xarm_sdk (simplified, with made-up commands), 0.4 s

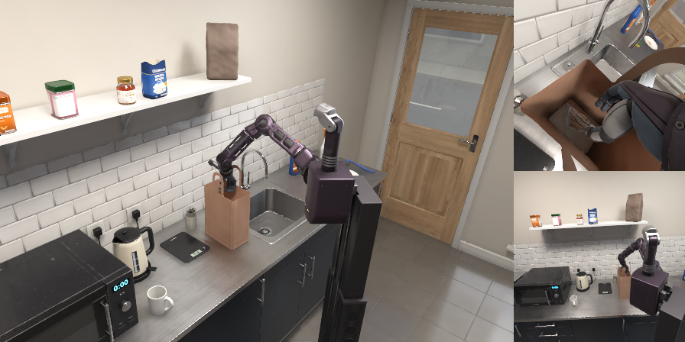R 464 -405 287, 29 14 -95, -61 -74 -29, 39, tips 13 14 104, 18 65 105, 3 65 105, -10 66 102, -23 67 92. Camera 497 1430 1316, -10 -89 -45, -100 9 4
arm.set_servo_cartesian([464.3, -404.8, 287.4, -162.9, -7.3, -41.9])
arm.set_gripper_position(408)
arm.move_thumb(12.9, 14.0, 104.1)
arm.move_index(17.7, 65.1, 105.5)
arm.move_middle(3.2, 65.5, 105.1)
arm.move_ring(-10.4, 65.5, 102.1)
arm.move_little(-23.1, 67.0, 91.7)

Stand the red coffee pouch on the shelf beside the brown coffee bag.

arm.set_servo_cartesian([464.0, -404.3, 277.9, -162.9, -7.3, -41.8])
arm.set_gripper_position(409)
arm.move_thumb(13.0, 13.7, 104.1)
arm.move_index(17.7, 65.3, 105.5)
arm.move_middle(3.2, 65.4, 105.1)
arm.move_ring(-10.5, 66.1, 102.1)
arm.move_little(-22.6, 67.2, 91.3)
